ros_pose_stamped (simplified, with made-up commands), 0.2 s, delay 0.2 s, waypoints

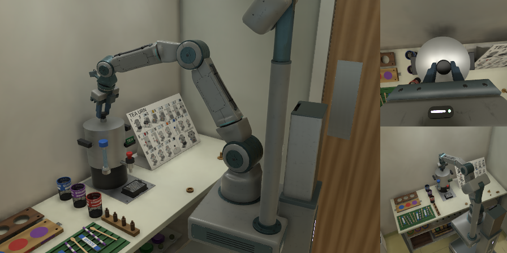R 679 -21 327, 33 -11 -94, -17 -98 6, 35. Base. Camera -273 1097 842, 41 -83 -38, -90 -44 -1
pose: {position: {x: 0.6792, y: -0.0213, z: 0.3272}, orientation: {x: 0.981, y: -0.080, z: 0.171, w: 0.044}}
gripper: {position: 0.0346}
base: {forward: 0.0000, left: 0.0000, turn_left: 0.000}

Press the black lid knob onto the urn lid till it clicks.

pose: {position: {x: 0.6792, y: -0.0213, z: 0.3212}, orientation: {x: 0.981, y: -0.081, z: 0.169, w: 0.041}}
gripper: {position: 0.0250}
base: {forward: -0.0001, left: 0.0000, turn_left: 0.000}
